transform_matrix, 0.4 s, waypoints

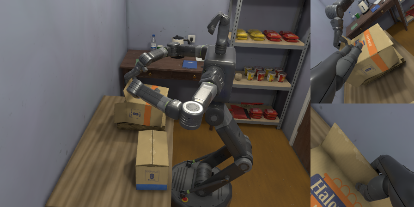R 542 6 252, 0 0 -100, 91 42 0, 0, tips 17 40 123, 20 53 125, 5 48 125, -13 44 120, -27 49 109. L 375 295 317, 4 -18 -98, -21 96 -19, 28, tips 55 -104 74, 27 -143 97, 4 -150 106, -17 -145 98, -40 -123 85. Base. Camera 17 1464 1042, 20 -84 -51, -97 -25 3
right matrix: -0.418 0.908 0.004 0.542 0.908 0.418 0.000 0.006 -0.001 0.003 -1.000 0.252; gripper: 0.000; thumb: 0.017 0.040 0.123; index: 0.020 0.053 0.125; middle: 0.005 0.048 0.125; ring: -0.013 0.044 0.120; little: -0.027 0.049 0.109
left matrix: -0.978 -0.206 0.041 0.375 -0.210 0.961 -0.182 0.295 -0.002 -0.187 -0.982 0.317; gripper: 0.028; thumb: 0.055 -0.104 0.074; index: 0.027 -0.143 0.097; middle: 0.004 -0.150 0.106; ring: -0.017 -0.145 0.098; little: -0.040 -0.123 0.085
base: 0.000 0.000 0.000

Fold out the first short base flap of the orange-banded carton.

right matrix: -0.450 0.893 0.003 0.544 0.893 0.450 0.000 0.003 -0.002 0.002 -1.000 0.246; thumb: 0.020 0.076 0.102; index: 0.019 0.029 0.113; middle: 0.005 0.035 0.116; ring: -0.012 0.041 0.119
left matrix: -0.978 -0.206 0.041 0.375 -0.210 0.960 -0.182 0.295 -0.002 -0.187 -0.982 0.317; thumb: 0.056 -0.104 0.074; middle: 0.004 -0.153 0.102; ring: -0.018 -0.145 0.098
